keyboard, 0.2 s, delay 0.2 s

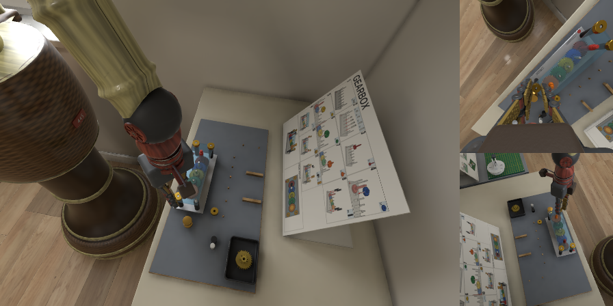R -98 509 224, 0 100 0, 80 0 60, 21. Base. Camera 606, 5 82 57, 100 -6 0

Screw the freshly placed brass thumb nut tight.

> a1 e25 x7
